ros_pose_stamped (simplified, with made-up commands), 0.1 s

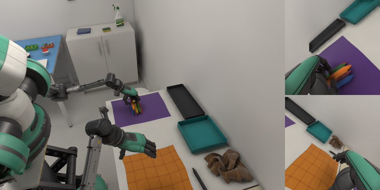R 444 -143 204, 0 0 -100, 100 0 0, 96, tips 15 -12 123, 21 106 124, 4 106 125, -13 107 122, -28 104 102. L 503 305 53, 0 0 -100, -100 -1 0, 5, tips 18 -32 107, 19 -59 108, 6 -45 65, -10 -42 57, -22 -41 52. Base. Camera 403 -542 802, 15 77 -63, 97 -24 -5
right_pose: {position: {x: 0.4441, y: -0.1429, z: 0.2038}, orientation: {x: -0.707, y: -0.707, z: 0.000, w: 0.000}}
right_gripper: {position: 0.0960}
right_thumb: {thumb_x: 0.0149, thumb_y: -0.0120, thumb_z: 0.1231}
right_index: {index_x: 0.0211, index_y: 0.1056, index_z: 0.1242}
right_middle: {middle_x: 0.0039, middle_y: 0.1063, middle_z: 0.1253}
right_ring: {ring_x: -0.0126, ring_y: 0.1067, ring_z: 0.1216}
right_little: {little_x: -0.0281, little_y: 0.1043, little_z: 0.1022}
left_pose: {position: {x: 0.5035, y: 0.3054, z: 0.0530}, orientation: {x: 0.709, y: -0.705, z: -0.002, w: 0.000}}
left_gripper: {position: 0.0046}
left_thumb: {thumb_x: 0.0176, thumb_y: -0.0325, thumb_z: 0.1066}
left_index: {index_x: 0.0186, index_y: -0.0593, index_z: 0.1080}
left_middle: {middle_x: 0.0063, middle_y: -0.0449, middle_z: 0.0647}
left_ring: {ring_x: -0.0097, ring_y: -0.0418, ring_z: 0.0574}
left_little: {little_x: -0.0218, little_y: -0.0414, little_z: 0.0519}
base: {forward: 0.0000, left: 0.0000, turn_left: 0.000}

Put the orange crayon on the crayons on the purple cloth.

right_pose: {position: {x: 0.4440, y: -0.1430, z: 0.2038}, orientation: {x: -0.707, y: -0.707, z: 0.000, w: 0.000}}
left_pose: {position: {x: 0.5053, y: 0.3120, z: 0.0446}, orientation: {x: 0.709, y: -0.705, z: -0.002, w: -0.001}}
left_gripper: {position: 0.0000}
left_thumb: {thumb_x: 0.0175, thumb_y: -0.0345, thumb_z: 0.1053}
left_index: {index_x: 0.0192, index_y: -0.0553, index_z: 0.1063}
left_middle: {middle_x: 0.0063, middle_y: -0.0450, middle_z: 0.0648}
left_ring: {ring_x: -0.0097, ring_y: -0.0419, ring_z: 0.0573}
left_little: {little_x: -0.0212, little_y: -0.0405, little_z: 0.0525}
